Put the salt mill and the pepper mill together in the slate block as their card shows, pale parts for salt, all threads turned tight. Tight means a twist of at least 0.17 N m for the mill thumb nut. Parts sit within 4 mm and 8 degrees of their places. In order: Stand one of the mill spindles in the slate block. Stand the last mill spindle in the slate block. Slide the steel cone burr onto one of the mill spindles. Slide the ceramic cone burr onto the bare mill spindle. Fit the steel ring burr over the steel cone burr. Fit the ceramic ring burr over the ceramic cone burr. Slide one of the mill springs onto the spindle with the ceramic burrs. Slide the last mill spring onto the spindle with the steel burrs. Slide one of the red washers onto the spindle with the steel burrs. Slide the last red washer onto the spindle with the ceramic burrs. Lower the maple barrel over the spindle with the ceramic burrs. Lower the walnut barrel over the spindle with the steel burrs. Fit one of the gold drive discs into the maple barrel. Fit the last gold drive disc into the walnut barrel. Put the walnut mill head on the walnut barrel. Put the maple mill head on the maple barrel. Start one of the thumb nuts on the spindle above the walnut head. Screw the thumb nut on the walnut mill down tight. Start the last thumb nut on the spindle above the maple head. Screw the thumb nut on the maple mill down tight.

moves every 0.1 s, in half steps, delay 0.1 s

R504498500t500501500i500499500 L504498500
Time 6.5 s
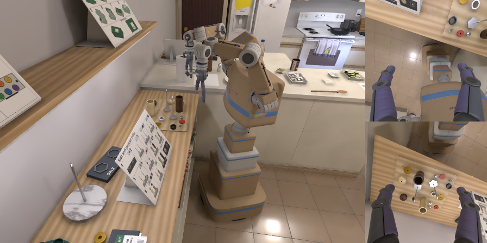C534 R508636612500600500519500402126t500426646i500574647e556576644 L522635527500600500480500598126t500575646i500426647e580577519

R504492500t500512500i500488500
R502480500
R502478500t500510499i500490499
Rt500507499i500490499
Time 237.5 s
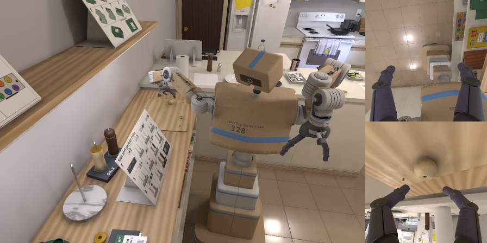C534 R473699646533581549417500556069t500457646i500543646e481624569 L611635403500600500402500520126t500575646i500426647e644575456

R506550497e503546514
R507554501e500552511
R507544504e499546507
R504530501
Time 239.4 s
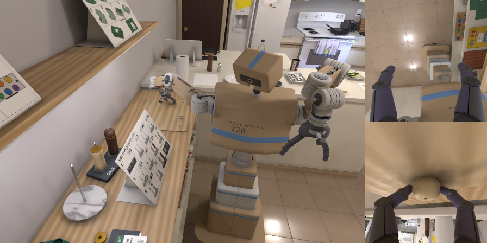C534 R474713646533581549417500556051t500466646i500534646e482635572 L610635403500600500402500520126t500575646i500426647e644575456

Rt500518496i500474493
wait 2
R501482499e501500501
R501464499e504488501
R504438498
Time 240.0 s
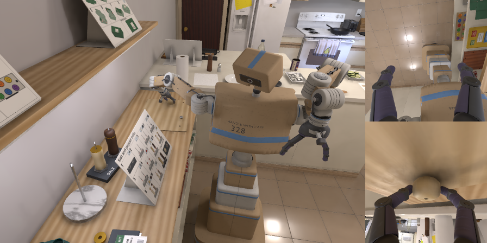C534 R473711646532581549417500556050t500467646i500534646e482635572 L610635403500600500402500520126t500575646i500426647e644575456

R504416498500498500500
R503394497
R501384499500496500500
R496382493499496499500
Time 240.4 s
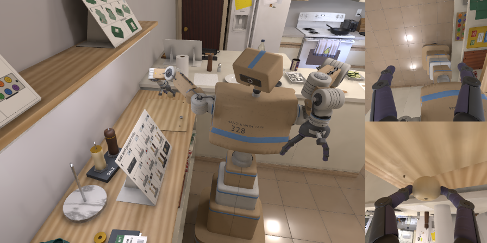C534 R474694646532581549417499555050t500467646i500534646e485625572 L610635403500600500402500520126t500575646i500426647e644575456

R490382487499496499500
R478388476500494500500
R465398464500492500500
R451410450500490500500e473450450
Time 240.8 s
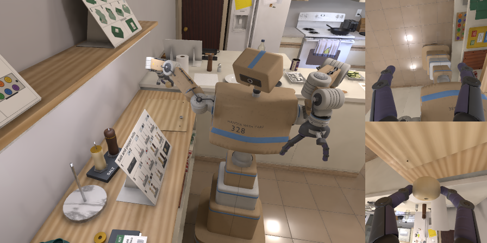C534 R470671643530581551414500551050t500467646i500534646e483613566 L610635403500600500402500520126t500575646i500426647e644575456

R435428441500488500500e468456444
R428450431500486500500e470458441
R421470427500484500500e471470444
R419484423499482501500e473476447
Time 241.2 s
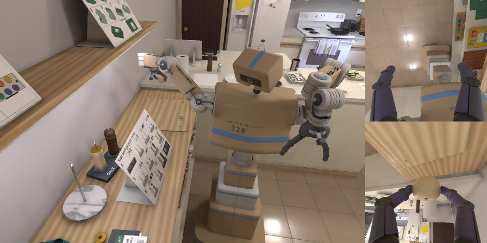C534 R456658630526581553410500544050t500467646i500534646e478603556 L610635402500600500402500520126t500575646i500426647e644575456

R418494424499478501500e476478450
R418498424497476500500e478484451
R418498424497474500500e476490455
R418500424499470501500e482492461
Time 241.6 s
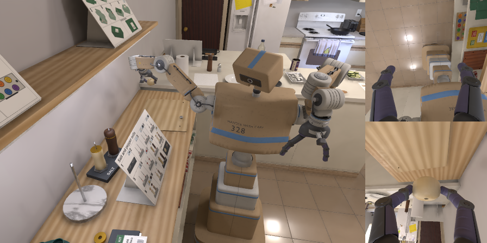C534 R438657615517581556404500529050t500467646i500534646e473598545 L610635402500600500402500520126t500575646i500426647e644575456

R419502425500468500500
R421498424499466501500
R419498425499464501500
R421498427499460501500
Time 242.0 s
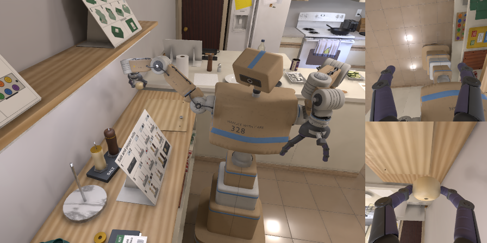C534 R421657599504581559400500506050t500467646i500534646e469597536 L610635402500600500402500520126t500575646i500426647e644575456

R423498427499458501500
R423498421499454501500
R429496415499452501500
R439496411499450501500
